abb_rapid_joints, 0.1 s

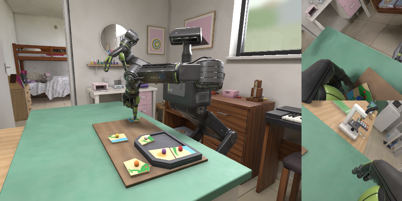R joints 123 46 -79 114 -90 99 -112, 418 -158 1053, 0 0 -100, 100 0 0, 96, tips 15 -12 123, 21 106 124, 4 106 125, -13 107 122, -28 104 102. L joints 102 39 -99 98 130 -65 -59, 417 75 848, 0 0 -100, 33 94 0, 15, tips 15 -26 125, 15 -68 126, 7 -44 74, -10 -40 66, -21 -40 59. Torso joints 249. Camera 777 807 1083, -51 -83 -20, -85 52 1
T_ROB_R: MoveAbsJ [122.7,45.8,-78.9,113.8,-89.6,98.5,-112.3], vmax, fine, tool0;
T_ROB_R: g_MoveTo 96.0;
T_ROB_R: Set_thumb [15.0,-12.0,123.1];
T_ROB_R: Set_index [21.1,105.6,124.2];
T_ROB_R: Set_middle [4.0,106.3,125.3];
T_ROB_R: Set_ring [-12.5,106.7,121.6];
T_ROB_R: Set_little [-28.1,104.3,102.2];
T_ROB_L: MoveAbsJ [101.8,39.5,-99.2,98.4,129.8,-65.4,-59.2], vmax, fine, tool0;
T_ROB_L: g_MoveTo 14.9;
T_ROB_L: Set_thumb [15.0,-26.1,124.9];
T_ROB_L: Set_index [15.2,-68.4,125.8];
T_ROB_L: Set_middle [6.6,-43.6,73.8];
T_ROB_L: Set_ring [-9.8,-39.8,65.9];
T_ROB_L: Set_little [-21.3,-39.5,59.1];
Set_torso [249.2];

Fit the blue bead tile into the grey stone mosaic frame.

T_ROB_L: MoveAbsJ [101.3,39.5,-99.3,98.3,129.5,-65.2,-59.4], vmax, fine, tool0;
T_ROB_L: g_MoveTo 12.7;
T_ROB_L: Set_thumb [14.9,-29.7,124.9];
T_ROB_L: Set_index [15.2,-65.3,125.7];
T_ROB_L: Set_middle [6.6,-43.7,73.7];
T_ROB_L: Set_ring [-9.8,-39.8,65.1];
T_ROB_L: Set_little [-21.6,-40.0,58.5];
